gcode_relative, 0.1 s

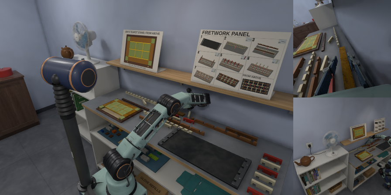R 691 180 50, 6 88 -47, 100 -7 0, 40. Base. Camera -285 -521 694, 63 64 -43, 70 -72 -4

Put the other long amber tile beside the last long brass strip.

G4 P0
